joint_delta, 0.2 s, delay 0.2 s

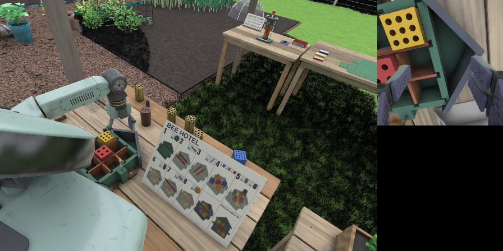R joints -87 108 78 110 69 95 -87, 614 214 146, 0 0 -100, 88 -47 0, 78. Torso joints 609. Base. Camera 96 -261 821, 69 23 -68, 40 -91 10

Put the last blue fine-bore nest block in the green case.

R683518532412502493501500 B500500500
